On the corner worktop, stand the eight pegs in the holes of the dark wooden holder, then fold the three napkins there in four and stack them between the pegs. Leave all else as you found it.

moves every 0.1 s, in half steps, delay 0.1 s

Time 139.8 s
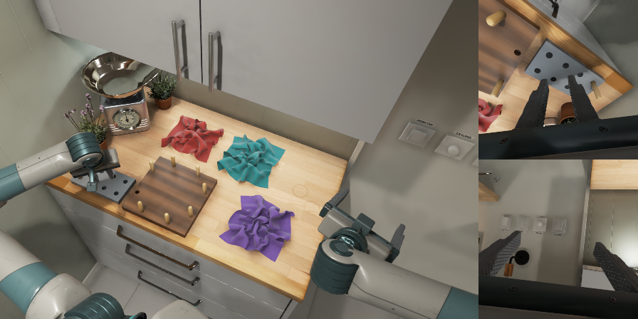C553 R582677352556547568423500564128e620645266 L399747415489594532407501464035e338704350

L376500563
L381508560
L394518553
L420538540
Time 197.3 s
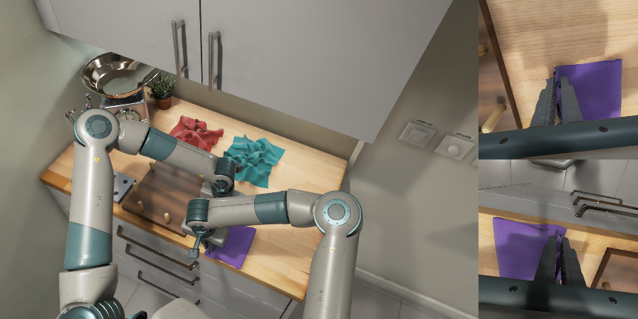C553 R490771367508599511407503538009e562675344 L499771390503600496592496462010e420668392

R518450490505500503500 L518450490505502505500e526466487
R518452490505500503500 L518452490e524466485
R515466491 L515464491e520474488
L509478494502500502500e511488494
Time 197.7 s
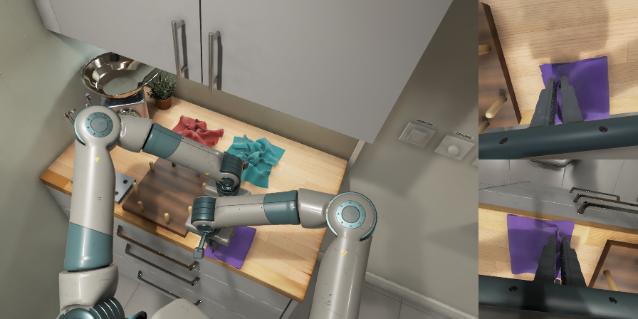C553 R492763366506599514408501538009e567670340 L502763388501600499592499461010e423662389

R503492495
hold
hold
R502498498
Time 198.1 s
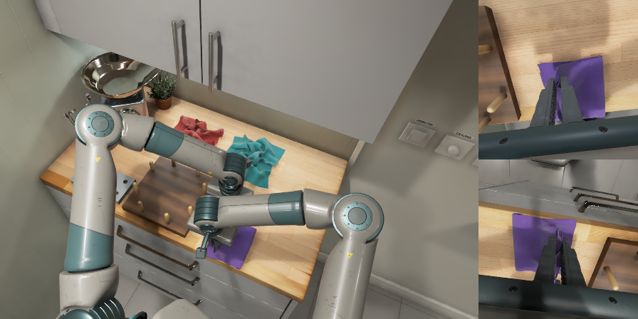C553 R493761365506599514408500538009e568668339 L503761388500600500592500461010e424660388

hold
R504498497 L503498495
R515490491 L513490491
R530480486498498500500 L526480487498498500500
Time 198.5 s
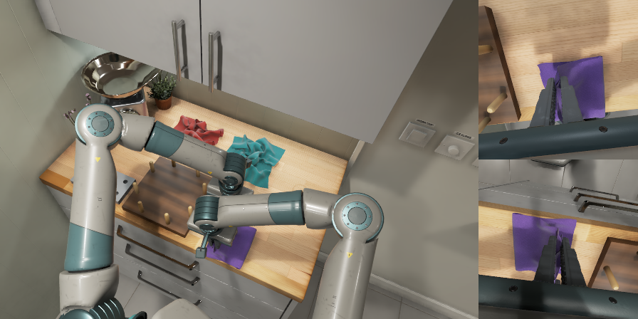C553 R493761365506599514408500538009e568668339 L503761388500600500592500461010e424660388

R549466478496498503500 L543466481496496501500
R562458474496496503500e570482464 L557458477494494503500
R570456470494496503500e575480459 L564454473494494503500
R571456468494494501500 L568456470494494503500
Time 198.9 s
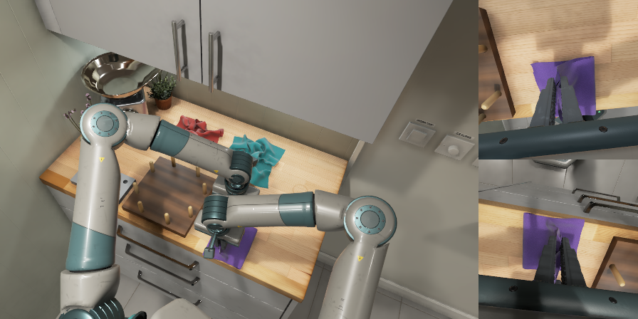C553 R499757363505599513407500537009e575667336 L508757386500600498593499463010e429659387

R573462467494494503500 L568462470497494505500
R575470467497494507500 L570472472497496507500
R579480466500496510500 L574482471500496510500
R579488466500496512500 L576490471500498512500
